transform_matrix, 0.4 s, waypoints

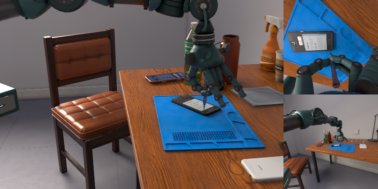R 674 480 69, 8 -1 -100, 97 -22 9, 0, tips 0 -10 127, 35 104 128, 12 6 130, -12 6 130, -35 89 140. Camera 1051 -299 404, -57 73 -37, 79 61 -1
matrix: 0.221 0.972 0.085 0.674 0.975 -0.220 -0.010 0.480 0.009 0.085 -0.996 0.069; gripper: 0.000; thumb: 0.000 -0.010 0.127; index: 0.035 0.104 0.128; middle: 0.012 0.006 0.130; ring: -0.012 0.006 0.130; little: -0.035 0.089 0.140

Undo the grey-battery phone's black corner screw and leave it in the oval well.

matrix: 0.863 0.499 0.079 0.672 0.503 -0.864 -0.028 0.478 0.054 0.064 -0.996 0.069; thumb: 0.000 -0.007 0.126; middle: 0.012 0.003 0.128; ring: -0.012 0.003 0.128; little: -0.035 0.091 0.138
